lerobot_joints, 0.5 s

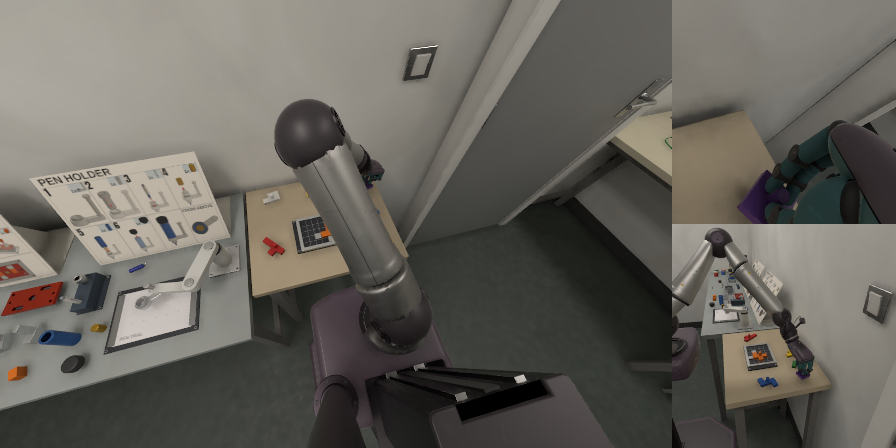R joints -27 46 -40 104 -13 17 71, 569 -108 51, 0 0 -100, 55 -83 0, 5, tips 15 36 124, 24 57 126, 6 55 125, -10 40 62, -21 40 56. Torso joints 643. Camera 10 139 714, 51 -11 -85, -22 -98 0
{"j1.pos": -27.4, "j2.pos": 45.5, "j3.pos": -39.8, "j4.pos": 104.0, "j5.pos": -13.3, "j6.pos": 17.0, "j7.pos": 70.8, "grip.pos": 5, "thumb_x.pos": 15.2, "thumb_y.pos": 36.3, "thumb_z.pos": 123.7, "index_x.pos": 23.6, "index_y.pos": 57.3, "index_z.pos": 126.0, "middle_x.pos": 5.5, "middle_y.pos": 55.1, "middle_z.pos": 124.9, "ring_x.pos": -9.8, "ring_y.pos": 40.1, "ring_z.pos": 61.7, "little_x.pos": -20.8, "little_y.pos": 39.5, "little_z.pos": 55.8, "t1.pos": 643.4}

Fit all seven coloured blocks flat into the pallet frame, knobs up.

{"j1.pos": -52.1, "j2.pos": 38.8, "j3.pos": -52.8, "j4.pos": 116.9, "j5.pos": -15.0, "j6.pos": 26.5, "j7.pos": 87.1, "grip.pos": 0, "thumb_x.pos": 16.1, "thumb_y.pos": 47.3, "thumb_z.pos": 119.9, "index_x.pos": 22.5, "index_y.pos": 48.6, "index_z.pos": 123.3, "middle_x.pos": 5.5, "middle_y.pos": 50.6, "middle_z.pos": 122.5, "ring_x.pos": -9.7, "ring_y.pos": 40.6, "ring_z.pos": 57.5, "little_x.pos": -20.9, "little_y.pos": 40.3, "little_z.pos": 52.8, "t1.pos": 643.4}
